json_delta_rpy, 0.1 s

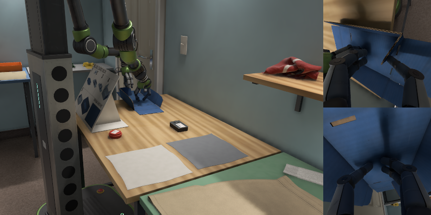R 497 185 22, 4 37 -93, -92 37 10, 18, tips 0 -18 146, 12 17 147, -12 17 146. L 469 294 80, -11 -48 -87, 19 85 -49, 44, tips 0 31 145, 12 -30 147, -12 -30 147. Base. Camera -481 -1243 537, 60 74 -32, 78 -62 3

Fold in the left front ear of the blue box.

{"right": {"grip": 0.21}, "left": {"position": {"x": -4.6, "y": -3.7, "z": 0.2}, "rotation": {"roll": -0.5, "pitch": 0.0, "yaw": -2.7}, "grip": 0.34}}
